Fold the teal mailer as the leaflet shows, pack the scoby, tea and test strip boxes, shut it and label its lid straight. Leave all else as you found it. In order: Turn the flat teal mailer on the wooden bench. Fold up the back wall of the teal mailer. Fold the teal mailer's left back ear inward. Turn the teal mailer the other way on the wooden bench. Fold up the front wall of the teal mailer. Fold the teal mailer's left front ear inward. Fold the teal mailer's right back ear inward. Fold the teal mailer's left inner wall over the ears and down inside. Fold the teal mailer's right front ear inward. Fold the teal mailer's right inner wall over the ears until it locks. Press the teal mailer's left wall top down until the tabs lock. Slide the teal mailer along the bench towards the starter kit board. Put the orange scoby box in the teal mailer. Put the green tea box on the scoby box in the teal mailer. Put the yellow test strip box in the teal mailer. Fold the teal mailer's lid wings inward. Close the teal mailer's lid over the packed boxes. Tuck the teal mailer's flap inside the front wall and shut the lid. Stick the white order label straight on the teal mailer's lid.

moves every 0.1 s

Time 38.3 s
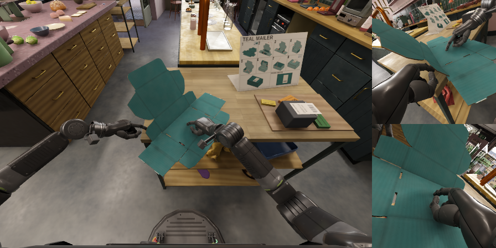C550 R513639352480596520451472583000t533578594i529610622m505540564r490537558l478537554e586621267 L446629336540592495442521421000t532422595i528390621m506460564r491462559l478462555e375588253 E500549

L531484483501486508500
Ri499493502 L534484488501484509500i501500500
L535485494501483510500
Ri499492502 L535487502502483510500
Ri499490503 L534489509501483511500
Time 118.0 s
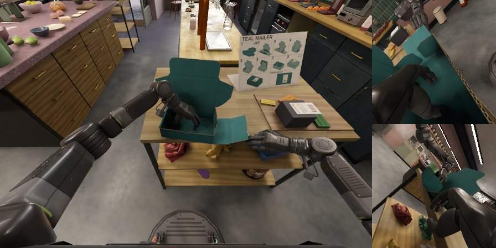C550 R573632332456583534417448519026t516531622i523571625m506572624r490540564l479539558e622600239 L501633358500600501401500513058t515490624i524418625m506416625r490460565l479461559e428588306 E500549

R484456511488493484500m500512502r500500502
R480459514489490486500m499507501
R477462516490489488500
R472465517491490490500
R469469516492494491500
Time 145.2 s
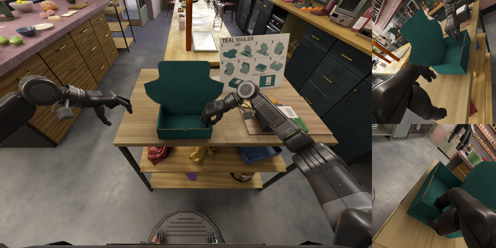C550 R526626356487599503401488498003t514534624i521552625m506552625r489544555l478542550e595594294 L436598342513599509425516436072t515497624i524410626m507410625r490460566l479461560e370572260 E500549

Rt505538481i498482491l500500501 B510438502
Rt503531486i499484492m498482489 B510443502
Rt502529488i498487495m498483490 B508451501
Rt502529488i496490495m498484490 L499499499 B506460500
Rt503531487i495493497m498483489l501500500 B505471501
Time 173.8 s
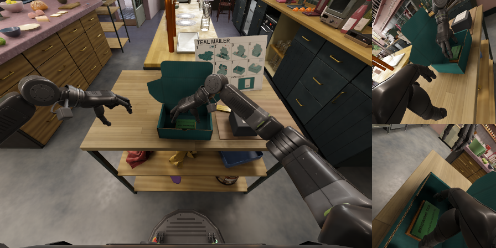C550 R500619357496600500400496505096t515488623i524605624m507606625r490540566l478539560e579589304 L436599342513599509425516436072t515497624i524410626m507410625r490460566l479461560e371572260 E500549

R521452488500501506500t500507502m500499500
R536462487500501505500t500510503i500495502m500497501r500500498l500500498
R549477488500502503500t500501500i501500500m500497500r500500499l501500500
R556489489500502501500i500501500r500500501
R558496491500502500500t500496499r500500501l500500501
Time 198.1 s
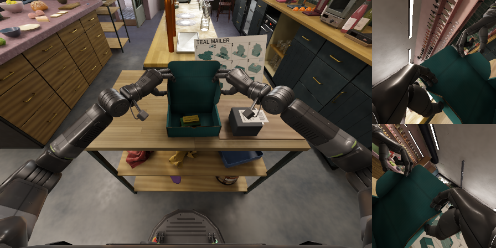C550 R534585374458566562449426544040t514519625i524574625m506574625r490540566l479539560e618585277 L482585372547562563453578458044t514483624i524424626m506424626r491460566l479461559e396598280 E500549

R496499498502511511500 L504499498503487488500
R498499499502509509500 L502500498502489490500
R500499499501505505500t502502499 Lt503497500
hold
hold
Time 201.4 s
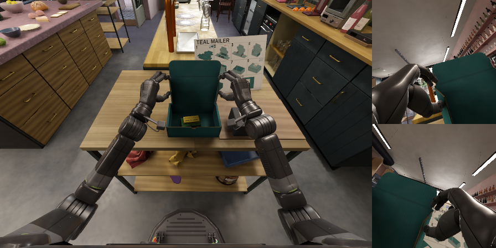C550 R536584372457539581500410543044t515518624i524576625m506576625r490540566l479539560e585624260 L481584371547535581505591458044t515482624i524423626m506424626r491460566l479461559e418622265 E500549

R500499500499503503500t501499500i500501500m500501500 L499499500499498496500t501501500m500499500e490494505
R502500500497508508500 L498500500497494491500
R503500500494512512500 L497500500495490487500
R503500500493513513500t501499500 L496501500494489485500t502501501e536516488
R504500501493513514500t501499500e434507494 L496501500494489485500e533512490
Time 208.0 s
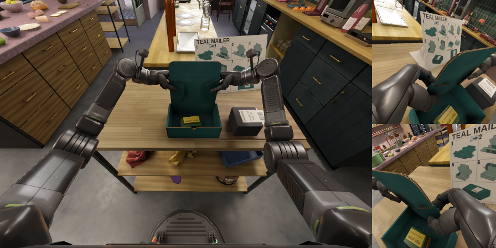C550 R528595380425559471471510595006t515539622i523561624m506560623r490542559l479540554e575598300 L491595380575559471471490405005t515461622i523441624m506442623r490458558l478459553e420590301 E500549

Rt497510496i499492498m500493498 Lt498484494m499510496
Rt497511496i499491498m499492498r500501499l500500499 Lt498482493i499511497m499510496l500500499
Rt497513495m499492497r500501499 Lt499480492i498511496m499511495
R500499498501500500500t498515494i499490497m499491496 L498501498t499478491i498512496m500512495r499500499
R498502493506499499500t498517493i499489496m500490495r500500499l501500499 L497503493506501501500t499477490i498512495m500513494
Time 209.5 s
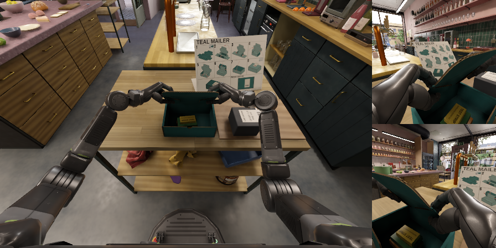C550 R524601368425566510470454583004t515539623i523558624m507558624r490543556l478542551e574619279 L486601368575566509470546416004t515462623i524443624m507442624r490457556l478458551e408608281 E500549

R498511488518499499500e502514474 L497512488518500501500
R499511489518500499500e508511474 L498512489518501500500
R500510490517499499500t497517493i499492497m499490495e507508477 L499512491516501501500t498482492i498509497m499511494
R501507493509496498500t499506498i500497499m499497499e507502491 L498509493509504503500t499494498i499503499m500504498
R501504496501492496500t500499500i500501500m500501500 L498504496502507505500t500501500i500499500m500499500
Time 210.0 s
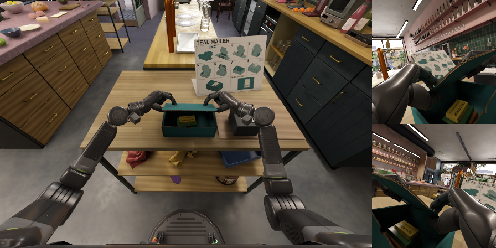C550 R523605364426563523467436569005t515538624i524558624m507558624r490543556l478542551e576624268 L485605364574563523467564430006t516462624i524441625m507441624r490457556l478458551e408614272 E500549

R502501498497491494500t500499500 L497501498497509506500t500501500m500499500
R502500498496491493500t500501500 L497500499495509507500m500501500
R502499498495491493500t499501500i500499500 L497500498495509507500t499500499i500501499m500500499
R502499498494491493500t499500499i500501500m500501500 L497500498495509507500t499501499i500499499m500499499
R503499498494492493500t499492499i500508500m500508500r500498502l500499501 L497500498495509507500t499508500i500492500m499492500r500502504l501502502
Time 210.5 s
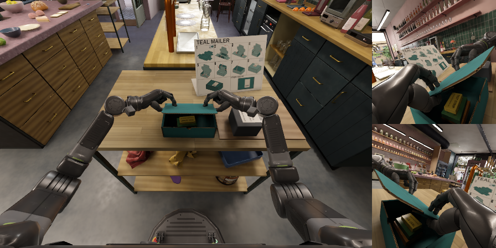C550 R524606363431572507450446568016t515533624i524563625m507563624r490543556l478542551e581618275 L484606363569572507450554432017t515468624i525436625m507437624r490457556l478458551e406609278 E500549

R503499498495492493500t499497498i499503499m499503500r500498504l500500503 L497500498495509508500t499505500i499496500m499496501l500501502
R503499498495492493500t500492499i499507499m499507500l500498505 L497499498495508507500t499509500i499492500m499492501r500503504l501502505
R502499497494492493500t500494499i499505499m499506500l500499503 L498499497494508507500i498495499m499495500r500501505l500501504
R502499497494492493500t501489500i499510500m499511501r500501504 L498499498494508507500t500509499i498491499m499491499
R502499497494492493500t501491500i499509500m499509501r500500504l500500502 L499498498495508508500m499494500r500500504l501500502
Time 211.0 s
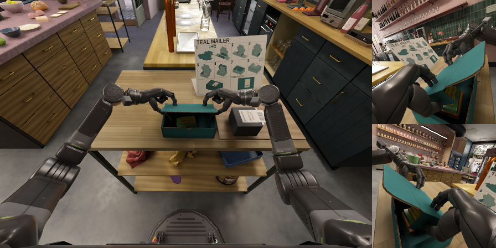C550 R526606361441580491435459564042t514519623i523576625m506577625r490541562l478540556e584612282 L482606362560580490435541436043t514482624i523424624m506424625r490460563l478460556e406602285 E500549

R502498498495493493500i500509500m500507500r500501503 L499499498495507508500t502507500i499492500m499493500l501500502
R501498498495493493500t500497501i500508500m500501500r500500502 L499499498494507508500t501503500i500493500m500493500r500500502
R501498498494493493500t500500501l501500501 L498499498494507507500t501500501i501494500l500500502
R502498498494493492500t500499501i501500501m501500501l501500501 L498498498494506507500t500501500i501495500m500496500
R502499498494494492500i501496501m501499500r500499501 L499498498494506508500m501500500
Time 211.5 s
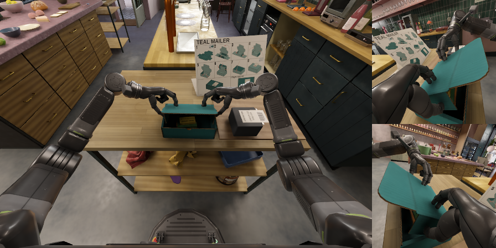C550 R527606360453585477424474559054t515514624i523584625m506582626r490541565l479540558e585605290 L481606361547585476424526441056t515486624i523414624m505415625r490460566l478460559e408596292 E500549

R502498498494494492500t500497500i501497501m500501500l500499501 L499497498494506508500t500503500i501501501l501501501
R502498498494494492500i500499500r500499501 L499497498495506508500i501504501m501503501
R501497499494494492500t500497500i500502500m500502500 L498497498495506508500t500503501i500502501m500501501
R501498499494494492500t500497500m500502500l500500501 L498498499494506508500
R501498498495495492500i500502500m500503500 L498499498494506508500t500503500i500498500m499499500
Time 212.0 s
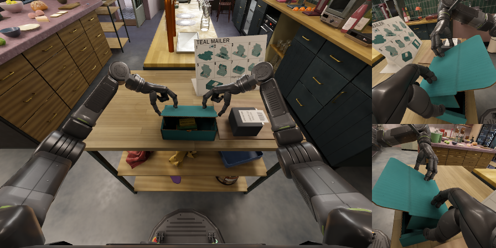C550 R529606359468587464416491553059t514510624i524584626m507584625r490540566l478539559e584597297 L480606360533587463416510447060t515490625i524416626m507414626r490460566l479461560e411589298 E500549

R501501496499495490500t501497500i500502500m500503500 L499502496499505511500
R501503494505495487500 L499504493505505513500
R501505492509495485500 L499505492509505515500
R500506491511495485500t500497500i500503500m499502500 L499507491511504515500t500503500i500497500m500499500
R499507492512497487500t500497500i500504500m499503500 L500507492513503513500
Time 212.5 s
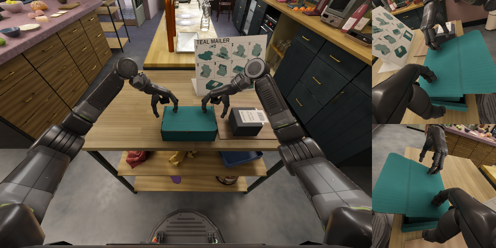C550 R530608357491596472411505546066t515507624i524587626m506589625r490540566l478539560e585594298 L478608357510595472411495454066t515493624i524413626m506412625r490460566l479461560e411585301 E500549

R499508493513498488500i500503500 L500508493514502512500
R500508493514498489500 L501508493514502511500
R500507493513498490500t500499500 L500508494513502510500
R500505495509499493500m500499500 L500505495509501506500m499501500
hold
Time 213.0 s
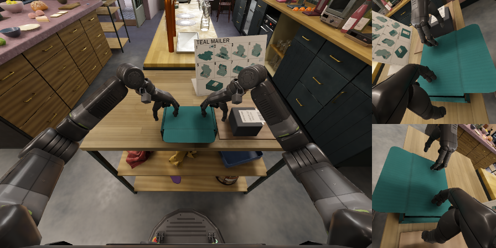C550 R530612355506599492411509545070t515505625i524589626m506591625r490540566l478539560e589597295 L478612356494599492411491455068t515494624i524412626m506411625r490460566l479461560e407585298 E500549

Rm500498500
hold
Rm500498500
L502493497500499500500t500506500i500494500m500495500
Rm501498500 L505483494501497500500t500512500i500489500m500488500
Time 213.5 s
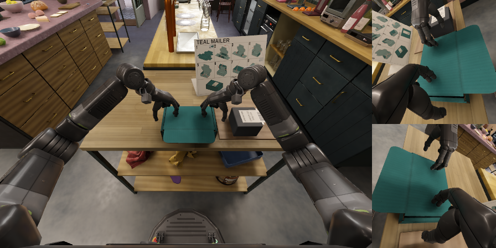C550 R531612355506599492411509545069t515505625i524588626m506589625r490540566l478539560e589597295 L479611355494599491412491454075t515498625i524408626m506408625r490460566l479461560e407585298 E500549

R500499499 L512480487503492499500t500516499i500486499m500483500
Ri500500499 L520488478505486497500i500490499
Rm500501500 L525498471506483496500i500494499e496510492
L527503471506481496500
L527504472506481496500m501500500
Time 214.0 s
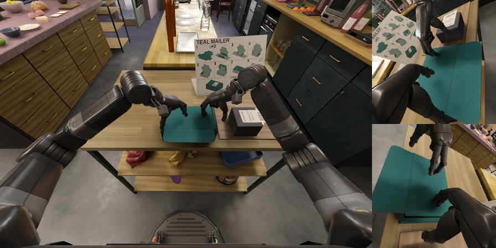C550 R531612355506599492411509545068t515505625i524588625m507588625r490540566l478539560e589597295 L489608345500600500426500433096t515512623i524394624m506393625r490460566l479461560e406588296 E500549

Ri500500501 L526504472506481495500
Rm499501501 L525503473507481495500
L524503474507481495500
L523503475506481496500
Rm500501500 L520502477505482496500
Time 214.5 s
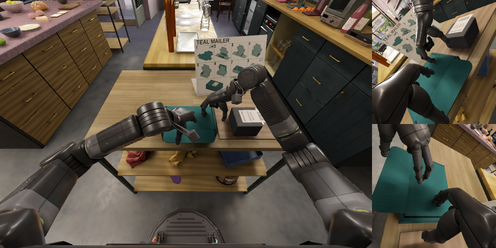C550 R530612355506599492411509545068t515505625i524588626m506588626r490540566l478539560e589597295 L501610333506599512452513414096t514512623i524394624m507393625r490460566l479461560e414597294 E500549

L515501483504487497500t501501500
L508500491503493498500
hold
hold
hold
hold
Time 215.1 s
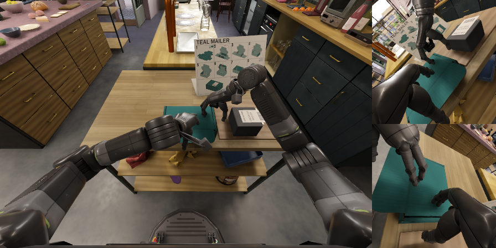C550 R530612356506599492411509545069t515505625i524588626m506589625r490540566l478539560e589597295 L504610330507598516460518410096t515513623i524394624m507393625r490460566l479461560e420601294 E500549

Ri499500499 L499499499
L498498499
hold
Ri500501500
hold
Rm500501500
R500499499500500500500
hold
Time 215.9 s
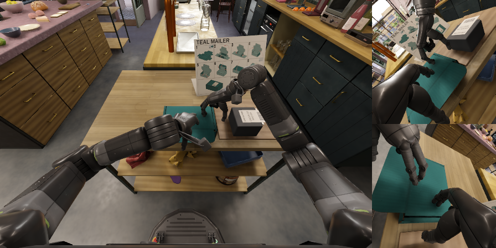C550 R530612356506599492411509545069t515505625i523589625m506589625r490540566l478539560e589597295 L504610330507598516460518410096t515513623i524394624m507393625r490460566l479461560e419601294 E500549

Li499500500m499500500r500501505l500500501
R499500499 Li498500500m498500500r500499525l501503512
Li497500500r498474550l499491537
Lm498500500r496442548l495458546
Lr497443526l491439528
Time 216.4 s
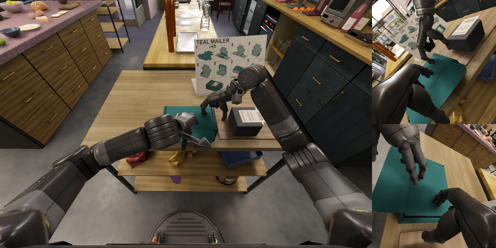C550 R530612356506599492411509545069t515505625i523589625m506589625r490540566l478539560e589597295 L504610330507598516460518410096t515513623i521394624m505393625r487434618l478450601e419601294 E500549

Ri501499501 Lr500461504l493449503
Lr501483498l498473493
L499499499
Ll501496498
Rm500499500 L500502500501500500500
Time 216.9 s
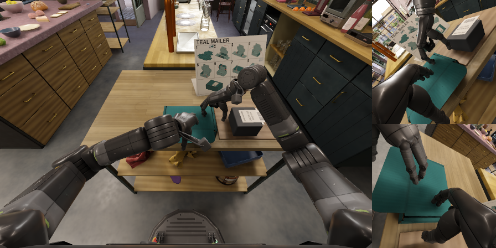C550 R530612356506599492411509545069t515505625i524588626m506589625r490540566l478539560e589597295 L504610330507598516460518410096t515513623i521394624m504393625r487394622l472396603e419601294 E500549

L501508502503500499500
L501514503504500498500
L501516504504500498500
R499494502t500494500i500507499m500506500 L501512503504500498500
R498483506500499500500t500488500i500512499m500512500 L501506501
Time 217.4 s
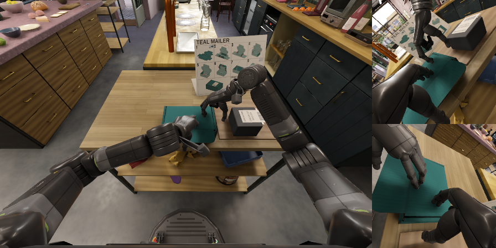C550 R530611356506599491411509545071t515504625i524590626m506590625r490540566l478539560e588597295 L505615332510597521460524411096t515513623i521394624m504393625r487394622l472396602e417604290 E500549

R489480516501495501500t500484499i500516499m500516500
R477487529502488502500i500509500m500512500
R466499537503484503500i500505499
R462504541504482503500i500501500 Lm501501500
R463506538504482504500
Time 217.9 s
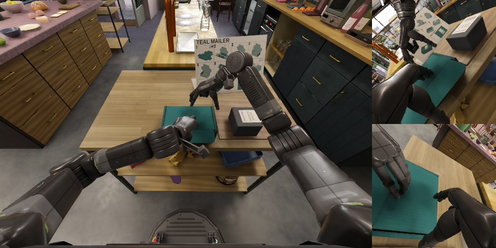C550 R519608370504600495404505527096t515488623i524606624m506606625r490540566l478539560e575587306 L505616332510597523461525411096t515513623i521394624m504393625r487394622l472396602e417605290 E500549

R466507535504483504500
R471511530504486503500
R481521518503491502500
R492530504502496501500
R499529495
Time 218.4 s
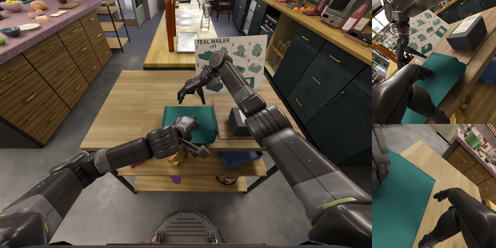C550 R507616382500600499400500507096t515488623i524606624m506607625r490540566l478539560e558577312 L505616332510597522461525411096t515513623i521394624m504393625r487394622l472396602e418605289 E500549

R500518492 L501499500m500501501
R501508494501500500500 L503497504m500501501
L504496508502500499500
L503499507507500497500
L500503503512500495500
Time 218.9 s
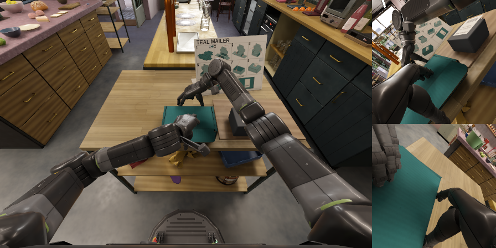C550 R507621380500600500400500507096t514488623i523606624m506607625r490540566l478539560e559582311 L506615334512596526461528412096t516515622i521394624m504394626r487394622l472396602e418605290 E500549

R500501498 L499503501516500493500t499497501
L498500502517500492500t498495501m500499499e484509481
Rt502500500 L498494506515500493500t498494502
Rt503500500 L498488510512500495500t497493502
L498482514t497492503
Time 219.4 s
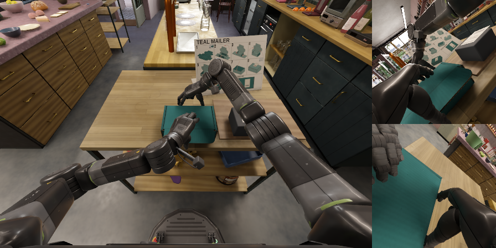C550 R507621381500600501400500507096t512488623i521606624m506607625r490540566l478539560e559581311 L506614336521586547465552422096t517519621i521394624m504393625r487394622l472396602e412608283 E500549

Ri504500500 L499479517t496488504
Rt506499500i504500500 L499480520t495485505
Rt508499500i507500500 L499483524502500500500t494480507
Rt511499500 L498488528t492477507
Rt511498500i509501500 L498493529t492476507
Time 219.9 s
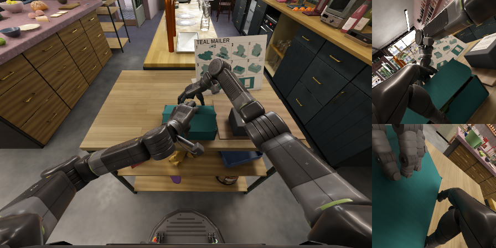C550 R507621381500600500400500508096t514489623i522605624m506607625r490540566l478539560e559581311 L506606345522584549466554423096t515512623i521394624m504393625r487394622l472396602e413604288 E500549

Rt508498500i506501500 L500497522502503503500t496485503e497487510
Rt507498500 L501499516502506507500t498492502
Rt506499499i503501499 L503501509502510512500t499496501
Rt504500499 L505504504500511516500t498498501i501502501
Rt505500499i502501499 L507506500498511518500t497497500
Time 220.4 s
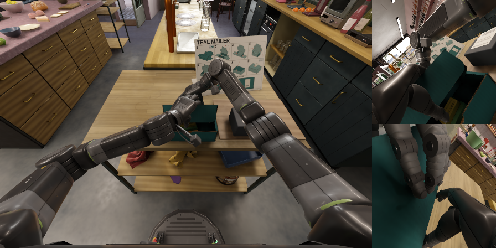C550 R507621381500600501400500507096t517487622i525604624m506607625r490540566l478539560e559582311 L506605351517585550452551429096t519507625i519392623m504393625r487394622l472396602e412597293 E500549

Rt502500500i502500500 L508508497496510520500t493498500i503503501
Rt500501500i501498501 L508509496495509522500t490498500i503504502
Rt504501500i501496502 L508510496494508523500t488498500i504504502
Rt500502500i501497501 L507512497493508524500t485497500i504506503
Rt502502501i501497501 L506514499493507523500
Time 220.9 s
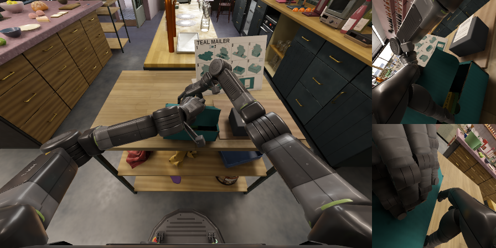C550 R507620381499600501400499508096t515486621i524603625m506607625r490540566l478539560e560581312 L509607350498590544433532433096t527513623i514388621m503392625r487394622l472396602e417589302 E500549

Rt498504501 L504515500493506519500t481494501i508511505
Rt504503501 Lt477494501i511514506m502502501
Rt504504501i503499500 Lt475494500i513516507m503503501
Rt505503501 Lt472493501i514518508m504504502
Ri504500500 Li515519508
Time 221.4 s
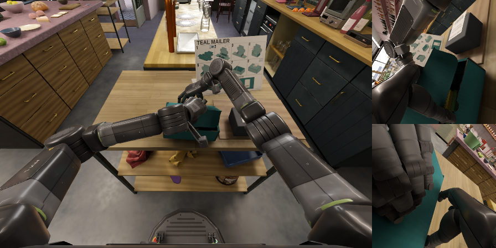C550 R508620381498600501400498508096t514487621i522599626m506607625r490540566l478539560e560581312 L509607350493589544430527434096t530513623i512387620m501392624r487394622l472396602e420587304 E500549

Rt503503501 Lt471493500i516520508m504504502
Rt502503501 Lt469489501i516522508m505504501
Rt500504501 L501514501492505512500t466488500i516523508m505504501
Rt504503501 Lt466487500i517524508m505504501
Ri505499500 L501515500t469486500i517525508m505504501
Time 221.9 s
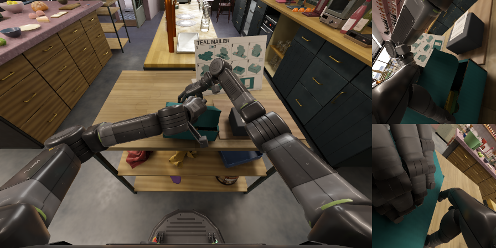C550 R507620381498600501400498508096t514489622i522600626m506607625r490540566l478539560e559581312 L509606350493589545431528433096t527515622i513389621m503393625r487394622l472396602e420587304 E500549

Rt503502501 Lt468486500i518527508m505504501
Rt501502501 Lt468486500i518528508m505503501
Rt499502500i505500500 Lt469485500i518529508m506503501
Rt503501500i505499500 Li518530508
Rt503501500i505500500 Lt469482500i518530508
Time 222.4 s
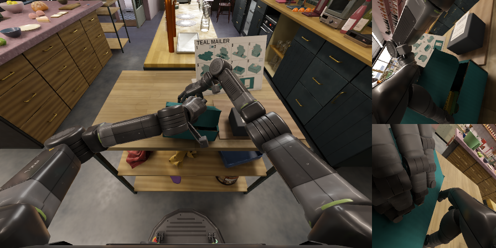C550 R507620381498600501400498509096t516490622i523598626m506607625r490540566l478539560e560581312 L509606350494589546431529433096t525515622i514389622m504394626r487394622l472396602e419588303 E500549

Rt502499501 Lm504503500
Rt501499500 Lt469481500m504503500
Rt501499500i505500500 Li518530508
Rt503499499 Lt471481500
Rt500499499i504499500
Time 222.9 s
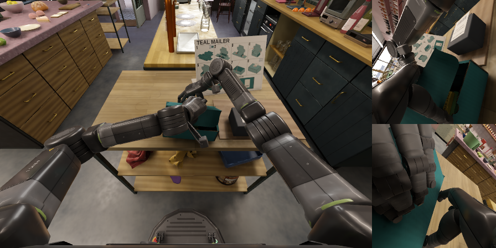C550 R507620382498600501400498509096t516489622i523597626m506607625r490540566l478539560e560581312 L510606350494589546432530433096t523513623i514389622m504394625r487394622l472396602e419588303 E500549

Rt500499499 Lt473482500i518531507
Rt502500500 Li518531508
Rt502502501
Rt499503501 Lt474484500
Rt503502501i504499501 Lt474484500
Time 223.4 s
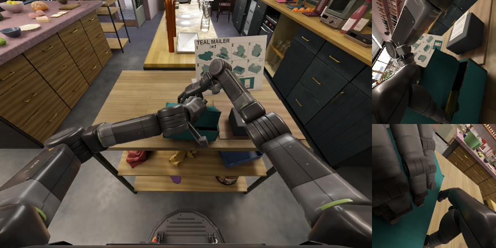C550 R507620381498600500400498508096t515490622i524597626m506607625r490540566l478539560e560582312 L509606350493589546430528434096t519511623i516391622m505395625r487394622l472396602e419588303 E500549

Rt503502501 Lt476485499m500500501
Rt499502500 Lt477486499m498499500
Rt500502500i502498500 Lt479487500
Rt503501500 Lt479488500
Rt503497501i502500500
Rt500496500i502500500 Lt481488500i516531507
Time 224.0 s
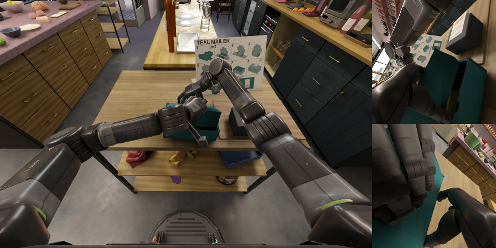C550 R507620381499600501400499508096t515490623i524597626m506607625r490540566l478539560e559582312 L510606350493589546430528435096t520511624i515391622m503394625r487394622l472396602e419587304 E500549

Lt480489500
Rt502499499i502500500 Lm501499500
Rt503501500i502500500 L500514501492503507500t480490500e503492505
L498511501493501500500i515531507
Rt503503502i501499500 L495508501495500494500t481491500m501500500
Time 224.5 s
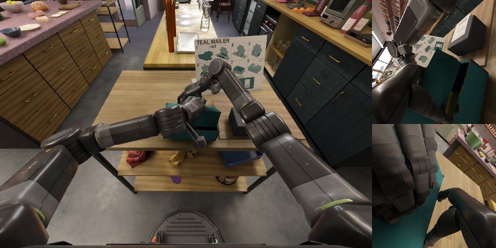C550 R507621381499600500400499508096t515486622i524598626m506607625r490540566l478539560e559581311 L509606350499589546433533434096t519511623i520393624m504393625r487394622l472396602e417588302 E500549

L494505501496499491500i514530506
Rt502502501i501500500 L495505503494499492500t484492499
Rt499500500 L497506507489499495500i507526504
L498508508488500499500t489493500
Rt498499500 Lt491494500i502521503
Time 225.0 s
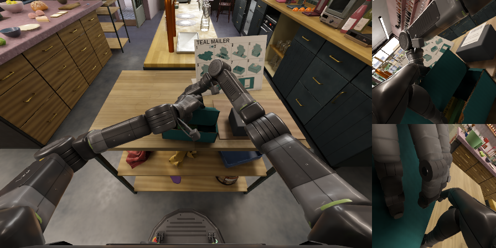C550 R507621381500600500400500508096t516488623i523597626m506607625r490540566l478539560e559582311 L508606353514590541443541429096t511512622i533401626m504394625r487394622l472396602e413592297 E500549

L499510503t493494500i499519503
Lt494494500i498517503
Lt495494500i497516503
Lt498494501i496514503
Ri502500500 L499509501t497494501i496514503
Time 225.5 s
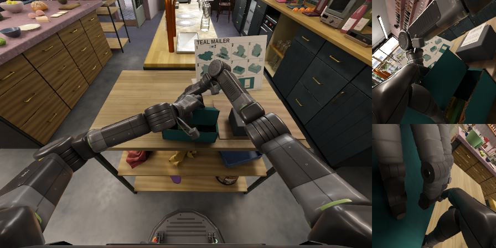C550 R507622381500600500400500508096t515488623i523597626m506607625r490540566l478539560e559582311 L508606353515591540442540429096t514514621i530400626m504394625r487394622l472396602e412592297 E500549

Lt503495501i496513503
Lt499494501i496512503
Li496511503
Lt495493502i496510503
Li496510502
Rt501499500 Li496510502
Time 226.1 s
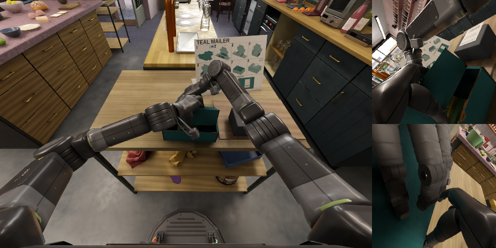C550 R507622381501600500400501508096t515488623i523597626m506607625r490540566l478539560e559582311 L508606352514591539441539430096t517515621i526398626m504394625r487394622l472396602e412591298 E500549

Ri502499500 Lt498493502i496509502
Li495508502
Lt496493502i495507502
L497508500501498501500t497493502i495506502
Ri502499501 L496508498506498498500t501494501i496506501
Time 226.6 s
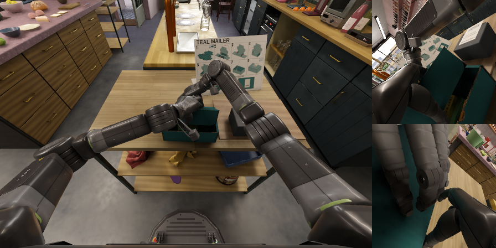C550 R507622380501600500400501508096t515488623i523596626m506607625r490540566l478539560e559582310 L507608352513590541441540430096t516513622i519398625m504394625r487394622l472396602e412592297 E500549

Rt501500500 L496507495509499496500t497495501i498505501
L496505494510499495500t498495501i499503501
L497503495507499497500t497495501i500501500
Ri500499500 Li500498499
Rt499500500i500501499 Lt502497501i501497499
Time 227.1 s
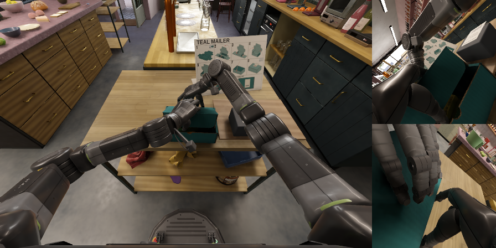C550 R507622380500600500400500507096t516488623i524596627m506607625r490540566l478539560e559582311 L506610351517584551444551434096t514511622i519402626m504394625r487394622l472396602e409598291 E500549

Ri500502499 Lt498497501i501495498
Lt498497501i501494498
Ri500500501 Lt499497501i502493498
L501499499499501499500t501497501i502492497
Ri500501499 L500499500494503497500t498497501i501494498
